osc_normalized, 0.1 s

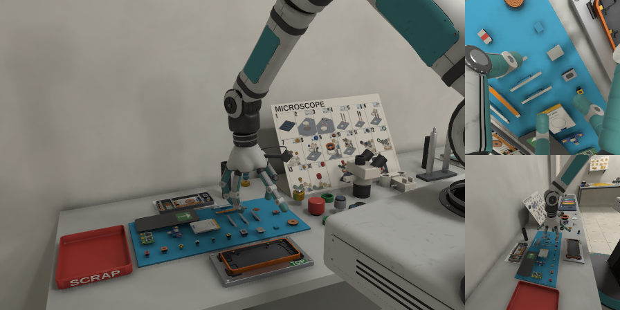R 594 80 87, -1 -5 -100, 11 99 -6, 79, tips 0 -48 147, 113 -37 129, 28 38 147, -28 38 147, -113 -37 129. Base. Camera -198 530 501, 85 -43 -31, -46 -88 -4

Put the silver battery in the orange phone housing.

[0.072, 0.136, -0.004, -0.002, 0.001, -0.020, -0.01, 0.000, 0.000, 0.000, 0.000, 0.000, 0.000, 0.000, 0.000, 0.000, 0.000, 0.000, 0.000, 0.000, 0.000, 0.000, 0.000, 0.000, 0.000]
